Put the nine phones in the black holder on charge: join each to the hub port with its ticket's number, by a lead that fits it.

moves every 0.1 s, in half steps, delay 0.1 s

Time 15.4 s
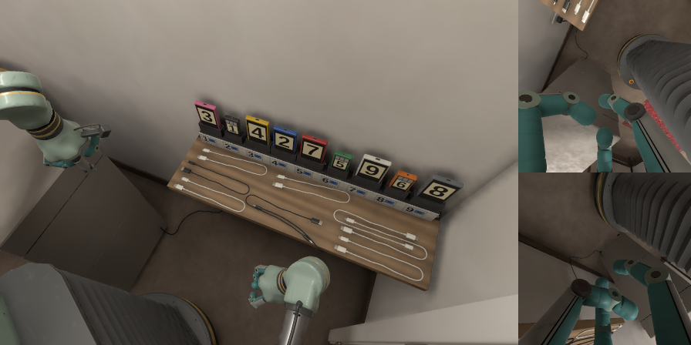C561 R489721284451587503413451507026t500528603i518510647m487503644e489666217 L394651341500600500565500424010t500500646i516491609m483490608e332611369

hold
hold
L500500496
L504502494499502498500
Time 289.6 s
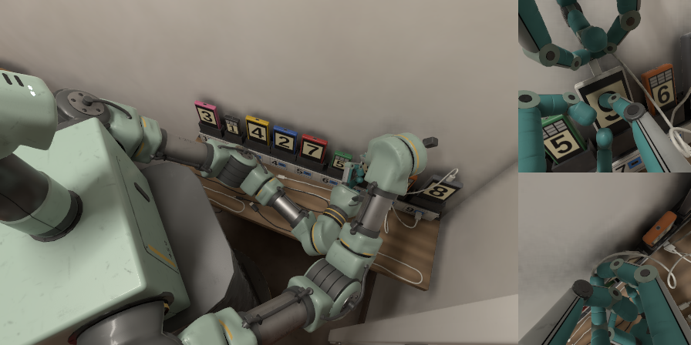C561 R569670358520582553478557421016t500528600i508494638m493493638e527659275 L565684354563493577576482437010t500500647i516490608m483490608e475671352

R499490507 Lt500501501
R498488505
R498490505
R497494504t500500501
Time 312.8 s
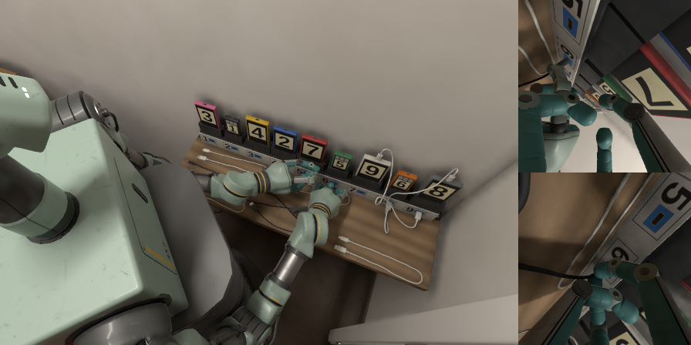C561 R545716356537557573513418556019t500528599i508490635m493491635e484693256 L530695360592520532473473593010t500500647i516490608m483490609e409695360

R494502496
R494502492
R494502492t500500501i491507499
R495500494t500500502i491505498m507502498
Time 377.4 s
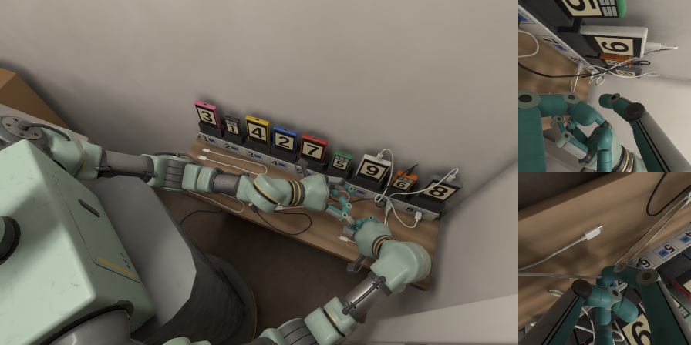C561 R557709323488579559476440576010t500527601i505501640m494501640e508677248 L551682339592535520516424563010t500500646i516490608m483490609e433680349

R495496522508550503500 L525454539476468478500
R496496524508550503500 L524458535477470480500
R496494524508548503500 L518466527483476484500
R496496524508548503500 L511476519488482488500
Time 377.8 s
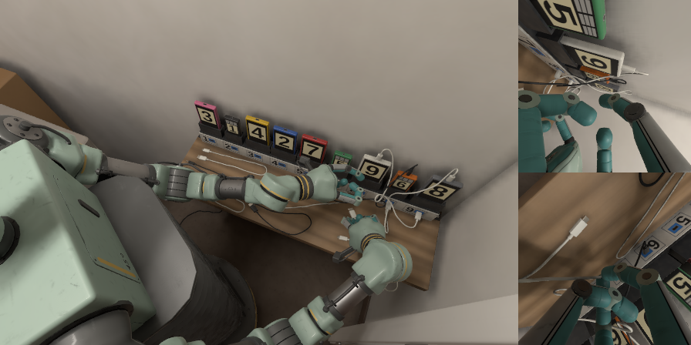C561 R558709327503577564499436577010t500528601i505501640m494501640e500682249 L556675345591528531496432573010t500500646i516490608m483490609e436680342

R498496523508548503500 L505484511
R496496524508548503500 L501490506
R496496524506548504500 L497494504499498498500
R498498528506548504500e451516546 L496496502
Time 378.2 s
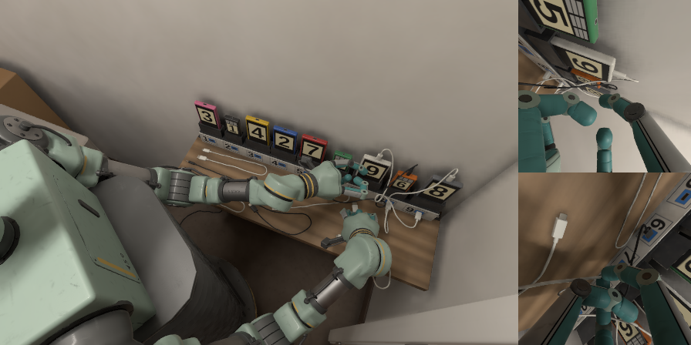C561 R558709331519574564520433572010t500528601i505501640m494501640e493686253 L557674347590526534491434575010t500500646i516490608m483490609e437680340

R502504532505542502500
R505512538505534502500
R508516536503522501500
R508516530502512499500
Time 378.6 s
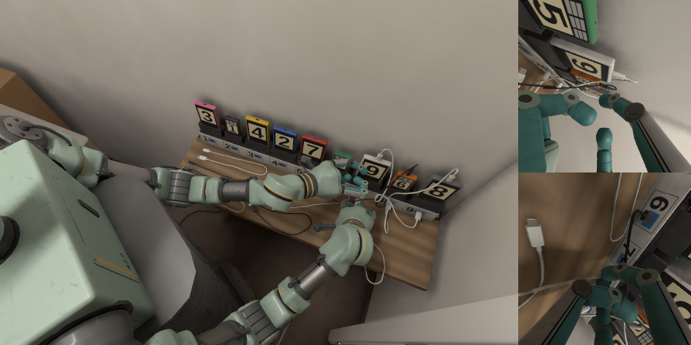C561 R559711336531573561535432564010t500528601i505501640m494501640e487687260 L556674347590526534491434575010t500500646i516490608m483490609e437680339

R504510518
R500504509
hold
hold
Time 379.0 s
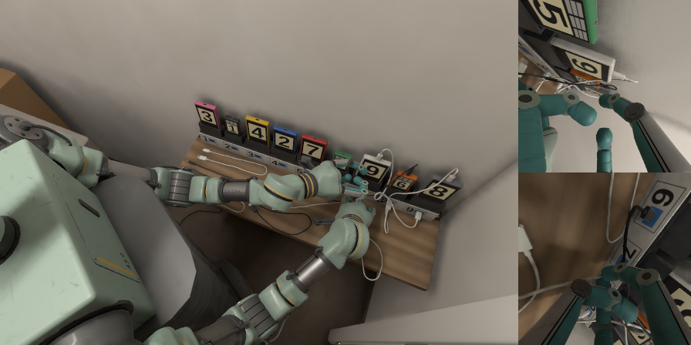C561 R560713338533573560536431563010t500528601i505501640m494501640e487687261 L557674347590526534491434575010t500500646i516490608m483490609e437680339

hold
hold
hold
R499498503
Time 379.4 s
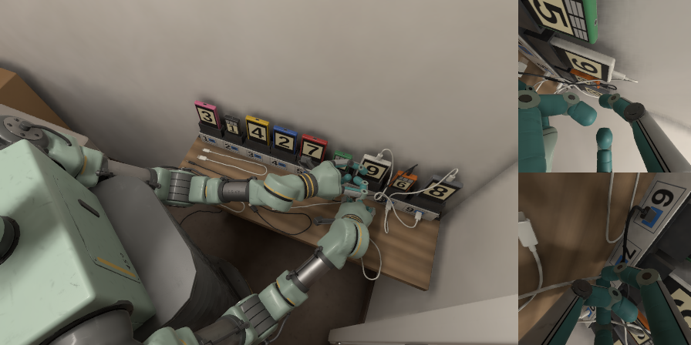C561 R560713339533573560536431563010t500527601i505501640m494501640e487687261 L557674347590526534491434575010t500500646i516490608m483490609e437680339

hold
hold
hold
hold
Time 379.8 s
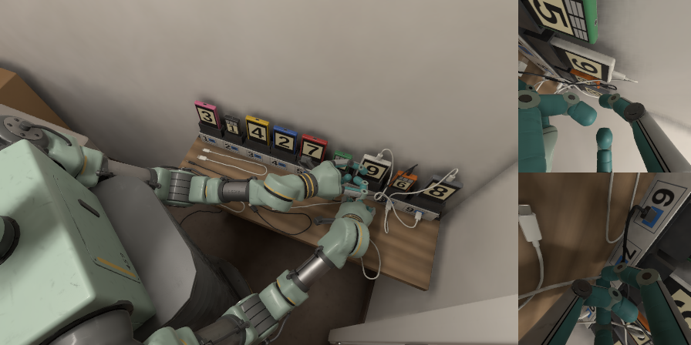C561 R561713339533573560536431563010t500528601i505501640m494501640e487687261 L557674347590526534491434575010t500500646i516490608m483490609e437680339

hold
hold
hold
hold
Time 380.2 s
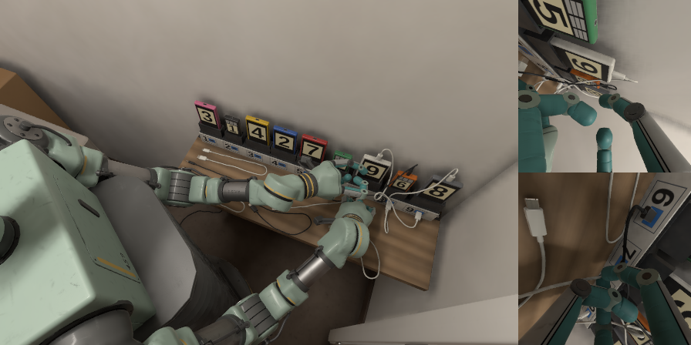C561 R561713339533573560536431563010t500528601i505501640m494501640e487687261 L557674347590526534491434575010t500500646i516490608m483490609e437680339

hold
hold
hold
hold
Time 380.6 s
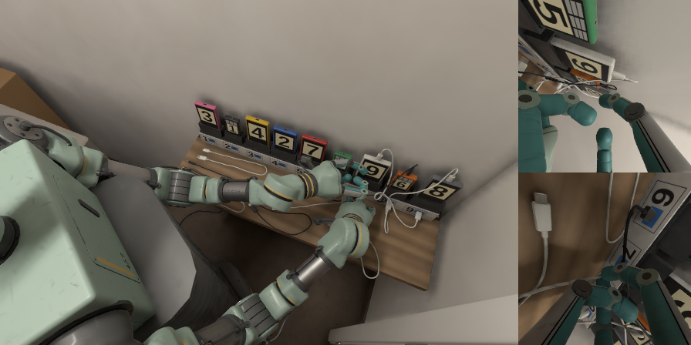C561 R561713339533573560536431563010t500528601i505501640m494501640e487687262 L557674347590526534491434575010t500500646i516490608m483490609e437680339

hold
hold
hold
hold
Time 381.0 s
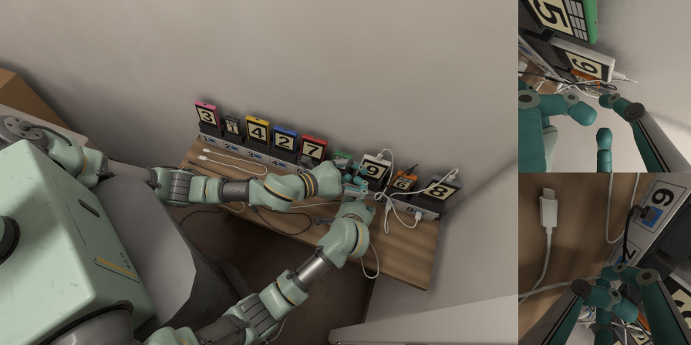C561 R561713339533573560536431563010t500528601i505501640m494501640e487687262 L557674347590526534491434575010t500500646i516490608m483490609e437680339

hold
hold
hold
hold
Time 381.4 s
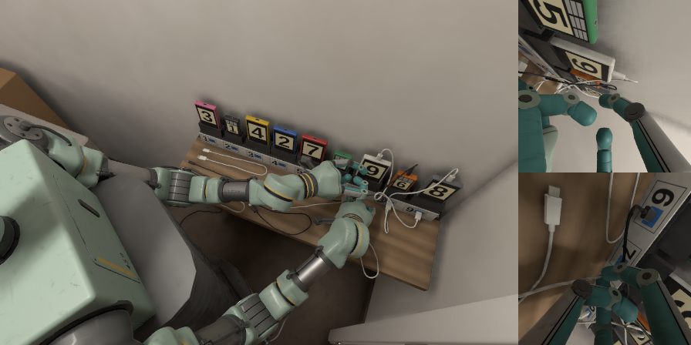C561 R561713339533573560536431563010t500527601i505501640m494501640e487687261 L557674347590526534491434575010t500500646i516490608m483490609e437680339

hold
hold
R496504502504504500500 L495502503496500497500
R497514504508510498500 L491510504491498495500
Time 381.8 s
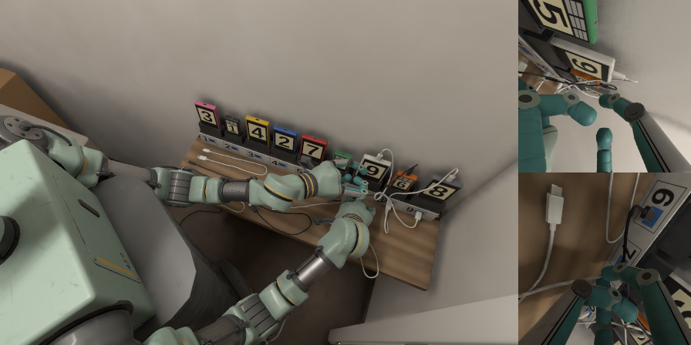C561 R561713339533572561536431563010t500528601i505501640m494501640e487687261 L557674347590526534491434575010t500500646i516490608m483490609e437680339

R499522507513514498500 L486526509483498493500
R501522511512514497500 L481538511477496489500
R502516513510510497500 L477552518470496488500
R501508511 L474560519464494486500
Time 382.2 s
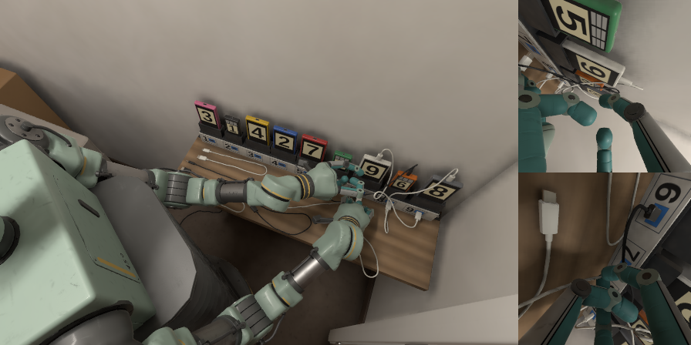C561 R561717340538568563540427555010t500528601i505501640m494501640e483688261 L554679348591525533486444582010t500500646i516490608m483490609e433683339

L470564521461494483500
L469566519461494483500
L471562518464494484500
L475554517468494484500
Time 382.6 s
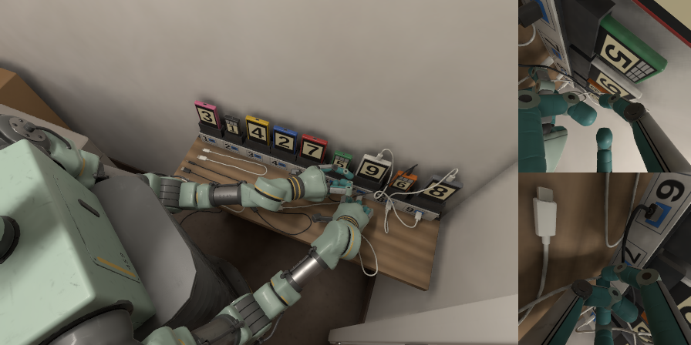C561 R562717341539567563540426554010t500528601i505501640m494501640e483688262 L550690351592524531479464591010t500500646i516490608m483490609e426687337

L480542514474496488500
L485530510480498492500
hold
L495506503
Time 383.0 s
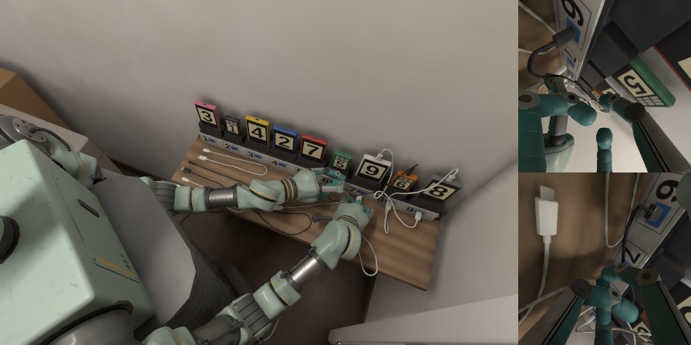C561 R561717341539567563540426554010t500528601i505501640m494501640e483688262 L548696353593523529476477594010t500500646i516490608m483490609e423689335

hold
hold
hold
R498496501
hold
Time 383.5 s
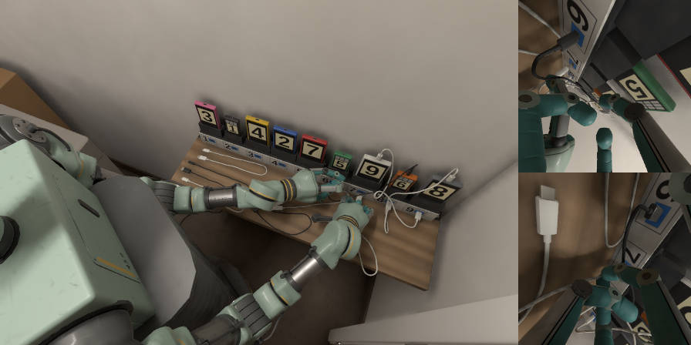C561 R562717341539567563540426554010t500528601i505501640m494501640e483688262 L548697353593523529476477594010t500500646i516490608m483490609e422689335

R498496505
R498496505
R500496509
R502496508
R503496510
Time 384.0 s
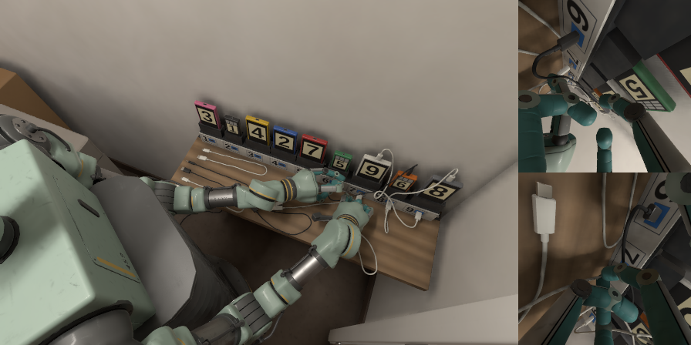C561 R562717342538567563540426554010t500528601i505501640m494501640e484688263 L548697353593523529476477594010t500500646i516490608m483490609e422689335

R503494510
R503494512
R502494514
R502494514t500500498
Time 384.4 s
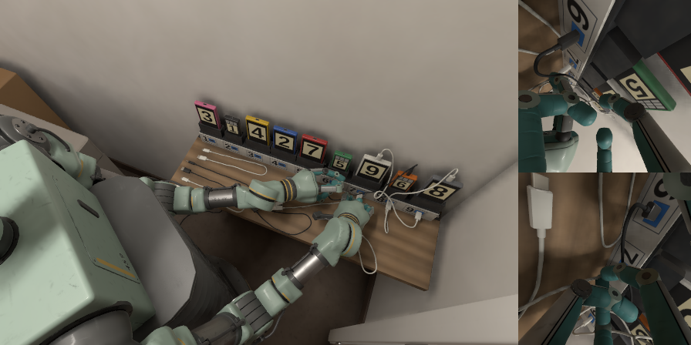C561 R562717343539568563540426554010t500527601i505499639m493499639e485687263 L548697353593523529476477594010t500500646i516490608m483490609e423689335

R501494515i488502494
hold
Rm513503495
hold
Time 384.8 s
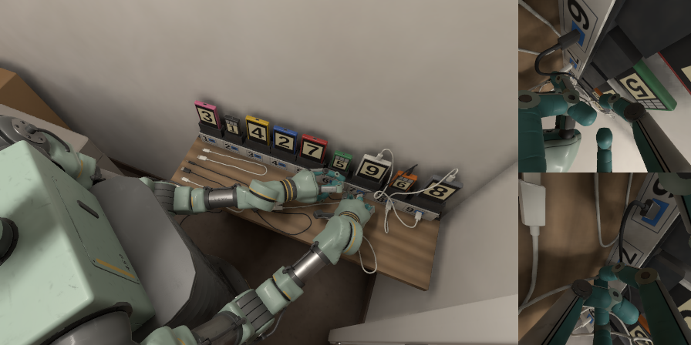C561 R563717344539568563540427555010t500528599i505498638m493498639e485687264 L548697353593523529476477594010t500500646i516490608m483490609e423689335

R500496509
hold
hold
R501494511
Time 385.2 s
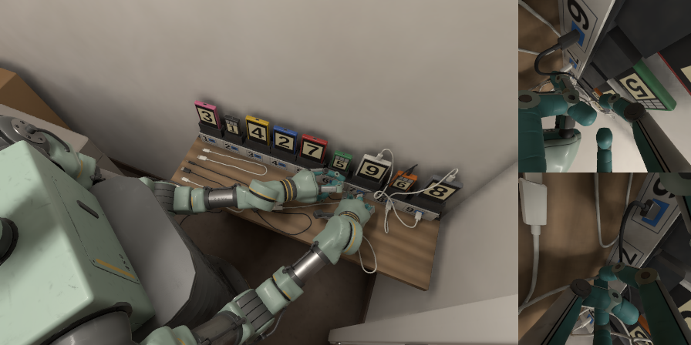C561 R563717344539568563540427555010t500527599i505498638m493498639e485687264 L548697353593523529476477594010t500500646i516490608m483490609e423689335

R502494513
R502494519
R504492522
R507492528
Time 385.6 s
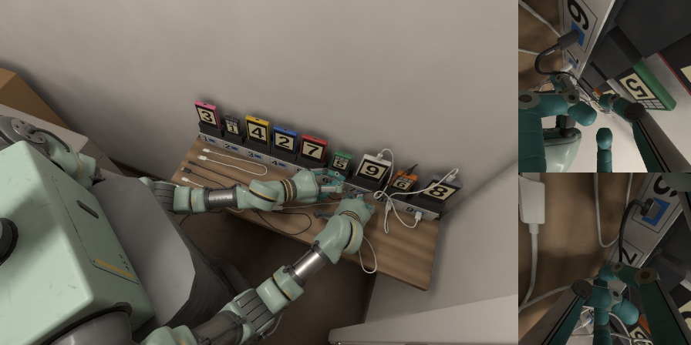C561 R563717344539568562540427555011t500528599i505497638m493497638e485686265 L548697353593523529476477594010t500500646i516490608m483490609e423689336

R509490531
R508490534
R509492531t500500501
R509492533
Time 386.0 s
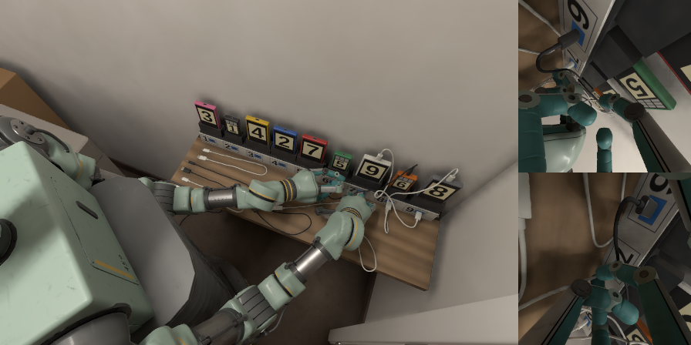C561 R564716346539568562541427555015t500528599i505493636m493493636e487685267 L547697353593523529476477594010t500500646i516490608m483490609e423689336

R510492535t500500502
Rt500501502m508506500
R507494528i490508499
R502496519
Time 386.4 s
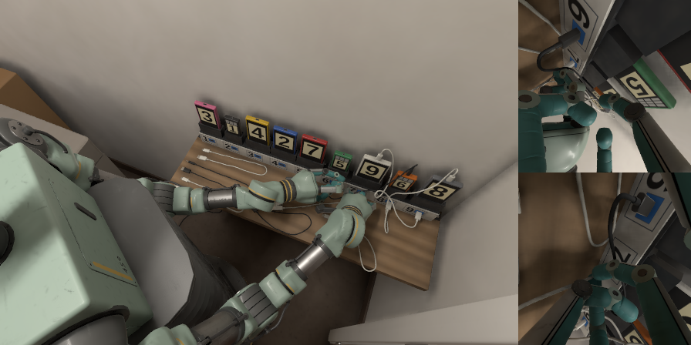C561 R565716347539568562541427555020t500528601i505488633m492488633e488684268 L547697353593523529476477594010t500500646i516490608m483490609e423689336

R498500510
R496502500
R493504495
R492504493t500499499
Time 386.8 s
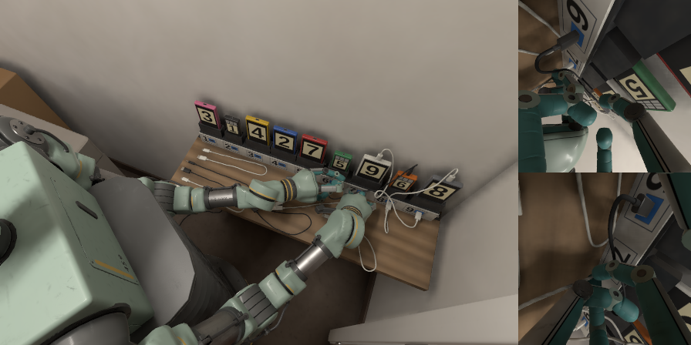C561 R564716347539568562540427555017t500529601i505491635m492491635e487685266 L548697354593523529476477594010t500500646i516490608m483490609e423689336

R493502495
Ri489505496m509504498
Rt500500501m510502497
Ri488504495
